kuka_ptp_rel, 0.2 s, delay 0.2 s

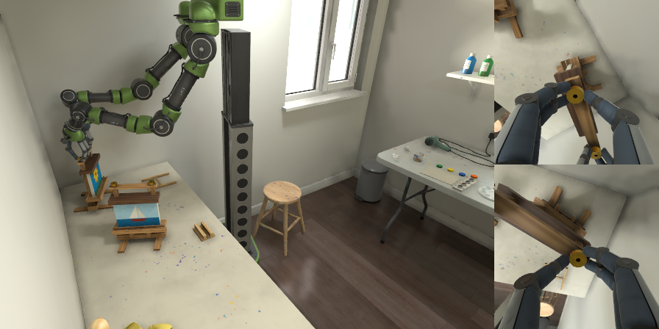R joints -10 42 52 38 -110 71, 659 -59 302, 0 1 -100, 59 -80 0, 19, tips 0 -18 146, 12 18 147, -12 18 147. L joints -11 25 81 10 -67 165, 672 87 301, 0 0 -100, 90 -43 0, 19, tips 0 18 146, 12 -18 147, -12 -17 147. Torso joints 811. Base. Camera 284 1533 955, -26 -84 -47, -96 28 1

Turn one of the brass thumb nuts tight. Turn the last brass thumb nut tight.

R: PTP_REL {A1 -0.22, A2 -5.13, A3 8.80, A4 -2.29, A5 12.30, A6 20.84}
R: GRIP(0.7)
R: SET_thumb({thumb_x 0.0, thumb_y 1.0, thumb_z -0.6})
R: SET_index({index_x 0.0, index_y -1.1, index_z -0.3})
R: SET_middle({middle_x 0.0, middle_y -0.9, middle_z -0.5})
L: PTP_REL {A1 1.89, A2 3.67, A3 -5.94, A4 11.69, A5 -10.80, A6 -24.18}
L: GRIP(0.8)
L: SET_thumb({thumb_x 0.0, thumb_y -1.2, thumb_z -0.6})
L: SET_index({index_x 0.0, index_y 1.1, index_z -0.7})
L: SET_middle({middle_x 0.0, middle_y 1.0, middle_z -0.5})
